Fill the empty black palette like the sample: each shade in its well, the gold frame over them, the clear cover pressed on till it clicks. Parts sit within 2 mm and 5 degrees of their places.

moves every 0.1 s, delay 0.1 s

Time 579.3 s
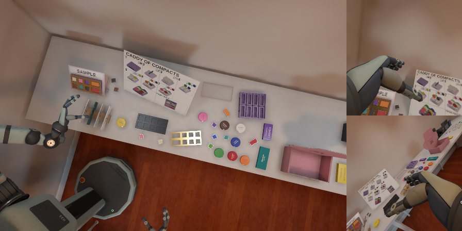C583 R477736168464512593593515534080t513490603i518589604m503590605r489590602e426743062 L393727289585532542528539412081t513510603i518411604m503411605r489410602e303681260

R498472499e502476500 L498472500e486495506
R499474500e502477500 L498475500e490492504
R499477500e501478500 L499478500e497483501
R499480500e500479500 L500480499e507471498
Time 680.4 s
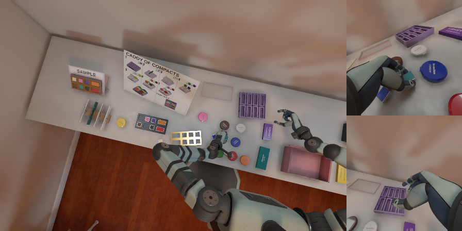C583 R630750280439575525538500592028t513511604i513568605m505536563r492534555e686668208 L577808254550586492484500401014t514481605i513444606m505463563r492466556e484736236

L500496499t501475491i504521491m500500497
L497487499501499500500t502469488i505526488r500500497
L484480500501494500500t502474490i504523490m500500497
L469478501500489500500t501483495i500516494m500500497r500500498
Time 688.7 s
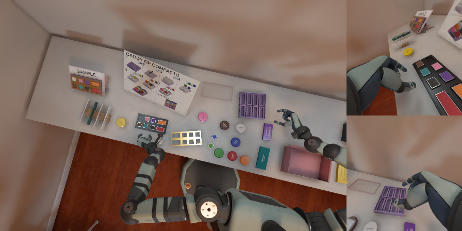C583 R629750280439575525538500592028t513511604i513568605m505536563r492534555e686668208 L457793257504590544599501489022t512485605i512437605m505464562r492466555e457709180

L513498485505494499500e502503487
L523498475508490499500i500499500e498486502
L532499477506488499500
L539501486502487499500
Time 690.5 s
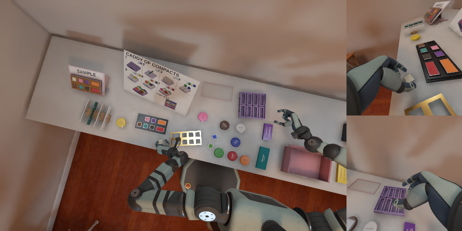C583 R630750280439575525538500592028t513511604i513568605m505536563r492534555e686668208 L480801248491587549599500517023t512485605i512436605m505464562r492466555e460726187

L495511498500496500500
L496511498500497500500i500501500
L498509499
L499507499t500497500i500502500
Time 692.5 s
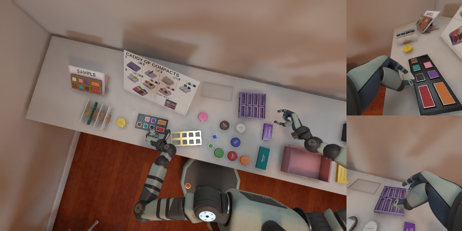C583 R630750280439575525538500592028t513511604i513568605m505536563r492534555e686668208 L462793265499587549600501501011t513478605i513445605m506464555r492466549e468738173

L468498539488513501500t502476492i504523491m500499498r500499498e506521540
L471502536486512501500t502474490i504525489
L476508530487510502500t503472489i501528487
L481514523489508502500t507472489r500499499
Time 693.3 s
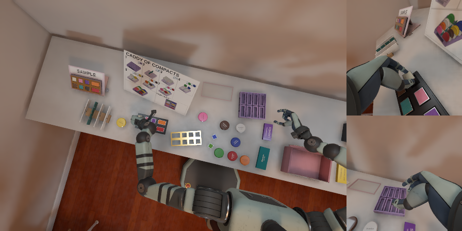C583 R629750280439575525538500592028t513511604i513568605m505536563r492534555e686668207 L447801284505597525598500479011t515478605i513445605m506463553r491464547e468740197

Lt501486496i502513496
Lt500486496
hold
L501499499
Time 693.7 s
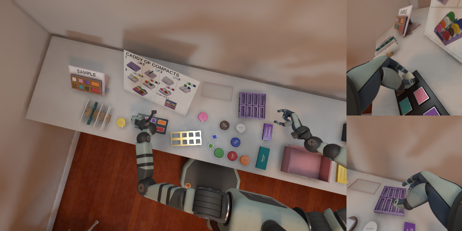C583 R629750280439575525538500592028t513511604i513568605m505536563r492534555e686668207 L447802284505597525598500479012t515478605i512445605m506462552r492463547e468740197

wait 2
L501500499500502500500
L502502499500504500500
L503502499501505500500
L503502498501505500500
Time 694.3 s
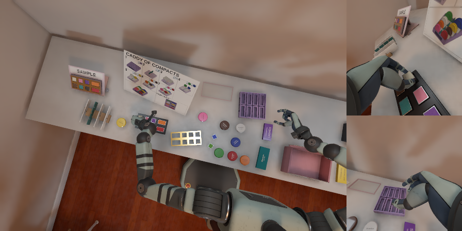C583 R629750280439575525538500592028t513511604i513568605m505536563r492534555e686668207 L447802284506597525597500476012t515478605i512445605m506462552r492463547e467739197

L502503499
L501504499500502500500
L501503500t499486497i502514496
L501502501t499490497i502511497
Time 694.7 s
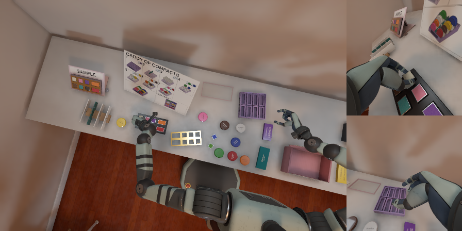C583 R629750280439575525538500592028t513511604i513568605m505536563r492534555e686668207 L448804284507596525596500471012t515478605i512445605m506462552r492463547e466738196

Lt500496499i501504499
Lt501500500i500499500
Lt501500500
Lt501501500i500499500
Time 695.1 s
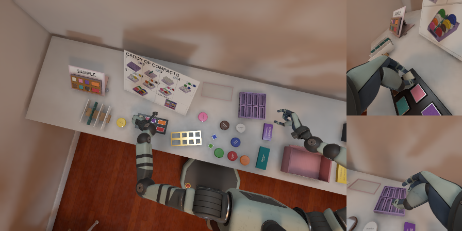C583 R629750280439575525538500592028t513511604i513568605m505536563r492534555e686668208 L448805284508597525596500471014t514479605i513444606m506462552r492463547e466738196

hold
Lt500503500i500497500
Lt500504500i500496500
Lt500503500
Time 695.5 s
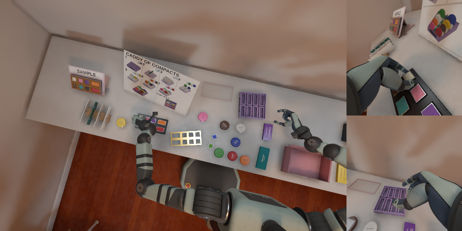C583 R629750280439575525538500592028t513511604i513568605m505536563r492534555e686668207 L448805284508597525596500471016t515481605i512442606m506462552r492463547e466738196

Lt499501500m500501504r500501504
Lt498499500m500502506
Lm500502506r500501504
Li500501500m500500505r500501504
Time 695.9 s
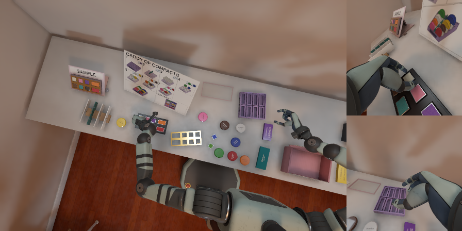C583 R629750280439575525538500592028t513511604i513568605m505536563r492534555e686668207 L448805284508597525596500471020t514483605i512439606m506463555r492464550e466738196

Lm500500504r500501504
Lm500500503r500501503
L501498499r500501502
L501491499m500500501
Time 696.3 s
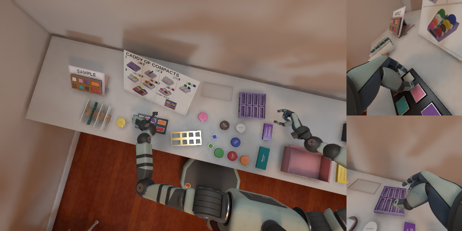C583 R629750280439575525538500592028t513511604i513568605m505536563r492534555e686668207 L448805284508597525596500471018t513482605i512439606m506464561r492466554e466738196

L502484498501501500500e500500496
L510480495504504499500e498498486
L519481492508509497500e496495476
L525487491511512495500e497495470
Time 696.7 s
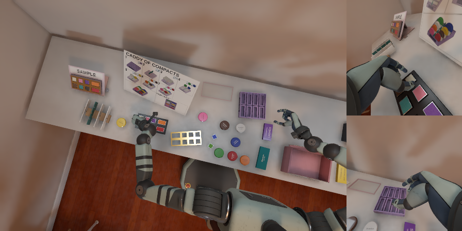C583 R629750280439575525538500592028t513511604i513568605m505536563r492534555e686668208 L450799284509596527595500469018t513482605i512439606m506464562r492466555e466738193

L528495490512513494500e500498468
L532498488511515496500e502498469
L535498486509517498500e503498471
L537498483506518501500m500500501e503496475
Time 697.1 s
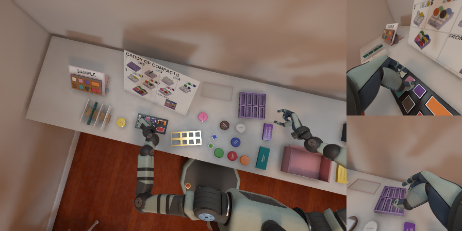C583 R629750280439575525538500592028t513511604i513568605m505536563r492534555e686668207 L462796280522589539587500451018t513482605i512439606m506464562r492466555e465736180

L538497481503518503500e502494480
L538497480500518505500e500492484
L537497480498518506500e499492488
L536497480497518507500e498491491
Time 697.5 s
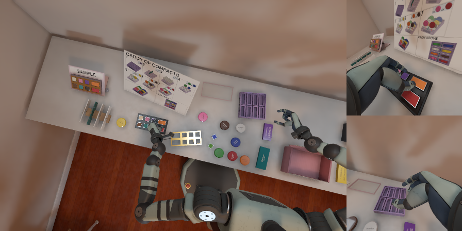C583 R630750280439575525538500592028t513511604i513568605m505536563r492534555e686668208 L478795273529589536571506429018t513482605i512439606m506464562r492466555e466733171

L535497480497518507500e498491494
L535497479496518507500e498491496
L535497480496517508500
L535497480497517508500
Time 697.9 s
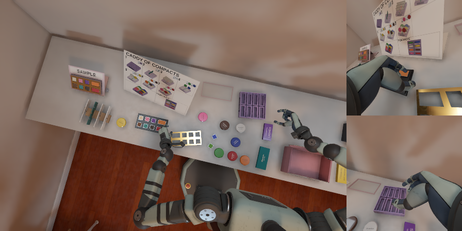C583 R630750280439575525538500592028t513511604i513568605m505536563r492534555e686668208 L493794264528593524548508413018t513482605i512439606m506464562r492466555e466730167

L535497480497517508500
L535498479496517507500e498498503
L533499481496516507500
L530505483497515506500
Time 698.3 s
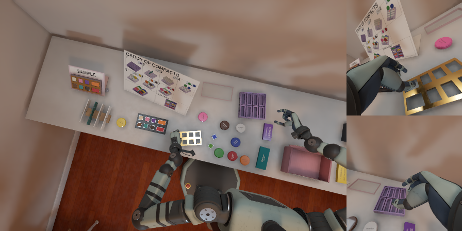C583 R630750280439575525538500592028t513511604i513568605m505536563r492534555e686668208 L508793256521597513524507403018t513482605i512439606m506464562r492466555e465727168

L524511485498513505500
L514513491499507503500
L505512496
L501509499
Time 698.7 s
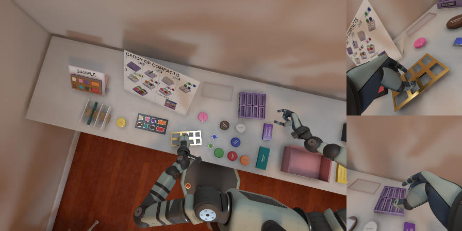C583 R630750280439575525538500592028t513511604i513568605m505536563r492534555e686668208 L518798250515599506506505400018t513482605i512439606m506464562r492466555e467732168

hold
L500501499
hold
hold
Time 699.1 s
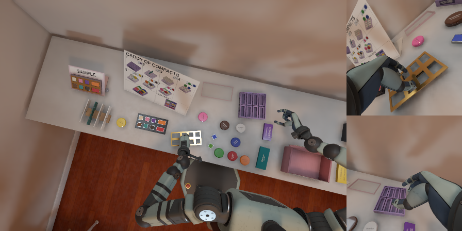C583 R630750280439575525538500592028t513511604i513568605m505536563r492534555e686668208 L518800250515599506506505400018t513482605i512439606m506464562r492466555e467733168

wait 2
Lt499501500i500497500
Lt499513501i500484499m499497508r500500505
Lt498531497i501468494m497477529r498492525
Lt500542488i504461489m498445533r497460541
Lt500536485i505468487m499432520r496431530
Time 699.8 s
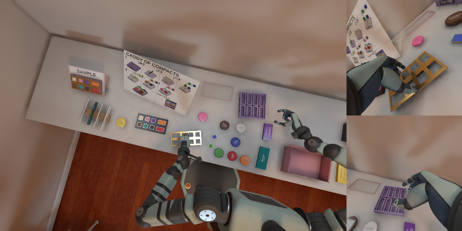C583 R630750280439575525538500592028t513511604i513568605m505536563r492534555e686668208 L518800250516599506506505400052t512501605i513418603m504455582r492465570e467733168

Li504479488m500449502r497435511
Lt501510492m501475494r502457492
Lt501504496m500489495r502481491
hold
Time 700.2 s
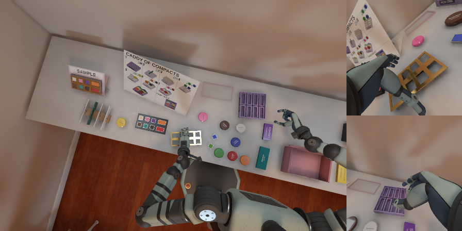C583 R630750280439575525538500592028t513511604i513568605m505536563r492534555e686668208 L518800250516599506506505400081t513531590i517390590m504393593r489392590e467733168

L500501500t500497503i500504503m500502503r501504504
L500503501t500493506i500507506m500508506r500510508
L499505503t500490508i500510508m500512508r500512509e502506502
L499506503t500490507i500511508m500512508r500511508e503507502
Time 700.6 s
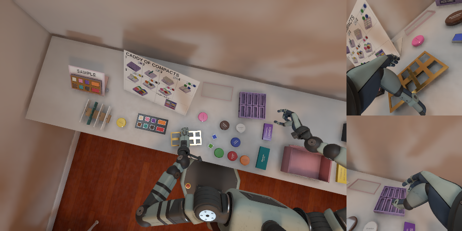C583 R630750280439575525538500592028t513511604i513568605m505536563r492534555e686668208 L518801251516599506506505400081t513525595i517396595m503397597r490398595e468734168

L499505503i500512507m500510506r500506503e502505503
L499505502t500495502i500505503m500504503r500505503
L499506502t500495502i500504503m500503502
L500507501t500498501i500499500m500500501
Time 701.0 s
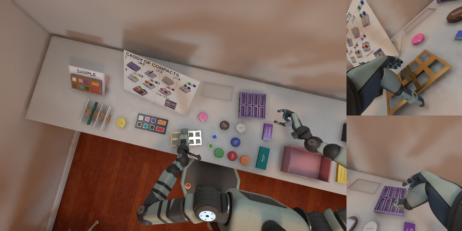C583 R630750280439575525538500592028t513511604i513568605m505536563r492534555e686668208 L517804252516599506506505400081t513517600i517405601m503406603r490406600e468736169

L501507500t500500499i500504502m500503501
L500506499t500503499i501502501m500501501e500502503
L500504499t500499501m500501500e498500505
L500502499t500499501i500501500
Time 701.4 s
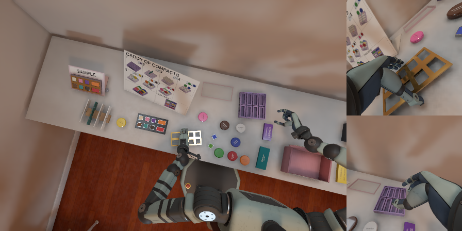C583 R630750280439575525538500592028t513511604i513568605m505536563r492534555e686668208 L517806252516599506506505400081t513517600i518408602m504408604r490406601e469737170

Lt500493502i500503501m500502500
Lt500498501i500499500m500499500
Lt500497502i500502502m500503502r500505502
Lt500497502i500504502m500504502r500506502
Lt500495502i500506502m500505501r500506501
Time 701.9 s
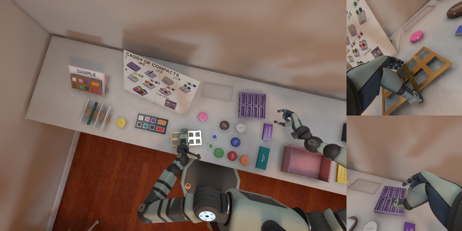C583 R630750280439575525538500592028t513511604i513568605m505536563r492534555e686668207 L517807252516599506506505400081t513514602i518408603m504408604r490407601e468737170

Lt500494502i500505501m500505500r500505500
Li500504501m500504500r500505500
Lt500501500i500499500m500505500r500505500
Lm500505500r500505500
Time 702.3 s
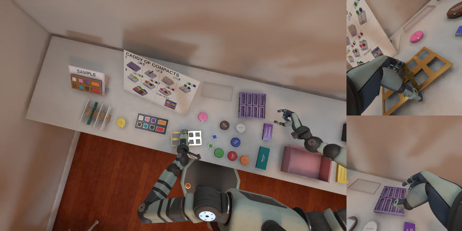C583 R630750280439575525538500592028t513511604i513568605m505536563r492534555e686668207 L517806252516599506506505400081t513511603i518415606m504415605r490415602e468737170

Lm500505500r499500500
Lt499493502i500501500m500499500r500501500
Lt499490503i500502501m500499500
hold
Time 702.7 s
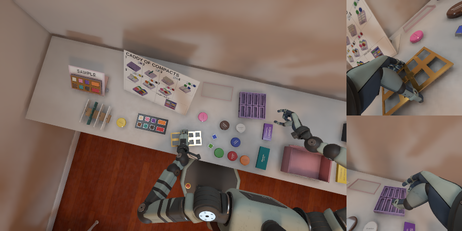C583 R630750280439575525538500592028t513511604i513568605m505536563r492534555e686668207 L517807252516599506506505400081t513512603i518415606m504416605r489416602e468737170

Lt499493502m500502500
Li500502501r500503501
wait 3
Lr500501500
L500501499
hold
hold
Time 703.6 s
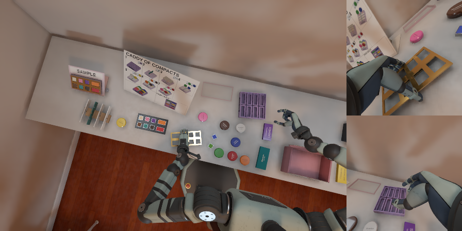C583 R630750280439575525538500592028t513511604i513568605m505536563r492534555e686668207 L517807252516599506506505400081t513511603i518415606m503416605r489416602e468737170

hold
L499499499
L499493499
L499486499500499500500
L494477500500494500500
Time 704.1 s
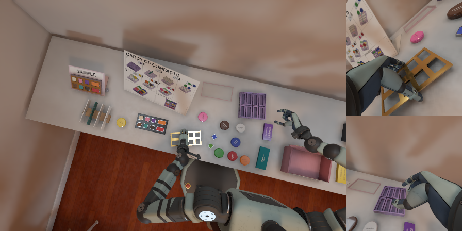C583 R630750280439575525538500592028t513511604i513568605m505536563r492534555e686668207 L517805253516599506506505400081t513511603i518415606m503416605r489416602e468736171

L488473501500489500500e493486500
L484476502500485500500e497491497
L482482503500482500500e499495499
L481487503500481500500
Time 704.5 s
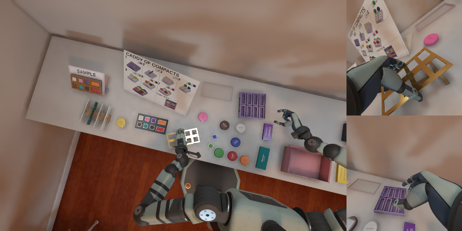C583 R630750280439575525538500592028t513511604i513568605m505536563r492534555e686668207 L511795254514599508524505403081t513511603i518415606m503416605r489416602e465731170

L481488504500481500500
L481488504500481500500
L482489503500482500500
L485491502500486500500
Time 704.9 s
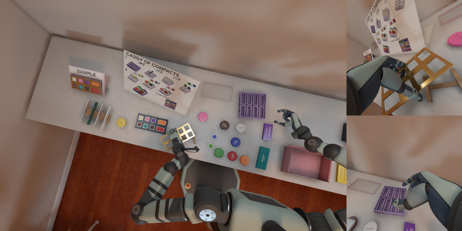C583 R630750280439575525538500592028t513511604i513568605m505536563r492534555e686668208 L503790256511599512550505414081t513511603i518415606m503416605r489416602e463728173

L489493502500489500500
L492495501500490500500e493492539
L492495501500491500500t500494501i500501500r500502501e493486549
L491495501500492500500e495477552
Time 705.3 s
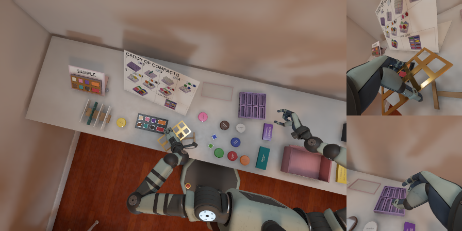C583 R630750280439575525538500592028t513511604i513568605m505536563r492534555e686668208 L499787257509599514564505423081t513510603i518415606m503416605r489416602e460724185

L491496500500492500500e497467555
L492497500499493500500e503447563
L490495499499493500500e511435562
L489495499500492500500e516448550
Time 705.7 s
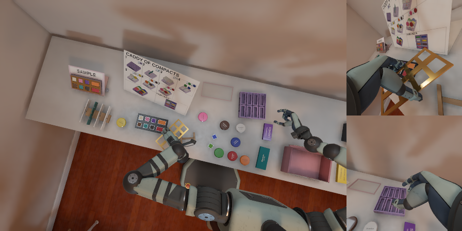C583 R629750280439575525538500592028t513511604i513568605m505536563r492534555e686668208 L494785258507599515572505431081t513510603i518416606m503416605r489416603e460702215

L491495500500491500500e522465544
L489493501499487500500e531466548
L486492503500483499500t500495502r500501500e536466546
L485494504500481500500e535470537
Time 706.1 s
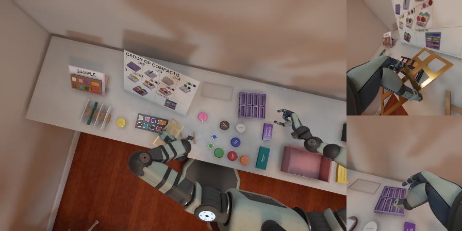C583 R629750280439575525538500592028t513511604i513568605m505536563r492534555e686668207 L490783259505599516582505443081t513510603i518416606m503416605r489416603e468690229

L486496504500481500500e534476530
L488499504500481500500e533482526
L490500504500481500500e525491519
L492502504500481500500e517498514
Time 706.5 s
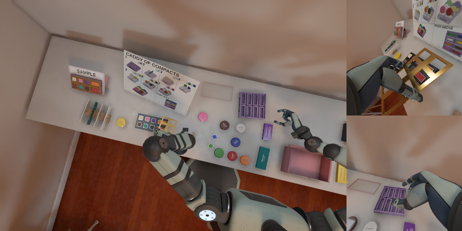C583 R630750280439575525538500592028t513511604i513568605m505536563r492534555e686668207 L484782261500599517595505468081t513511603i518416606m503416605r489416602e482680242

L492504504500481500500e518498514
L492505504499481500500e520498514
L493504505500481500500
L493504505500482500500
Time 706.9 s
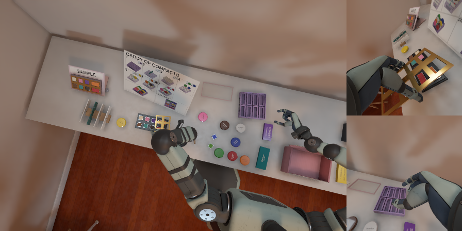C583 R630750280439575525538500592028t513511604i513568605m505536563r492534555e686668207 L480784264495599516600505500081t513511603i518416606m503416605r489416602e491679249

L492504504500482500500
L492504504500481500500
L492504505500481500500
L492504504500482500500
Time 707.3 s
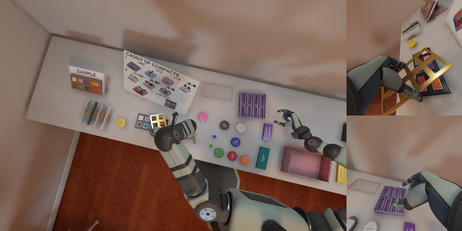C583 R630750280439575525538500592028t513511604i513568605m505536563r492534555e686668207 L477786266491599514597505524081t513511603i518416606m503416605r489416602e492681251

L493504505500482500500
L493504505500481500500
L492504504500481499500
L492504504500482499500e509508507
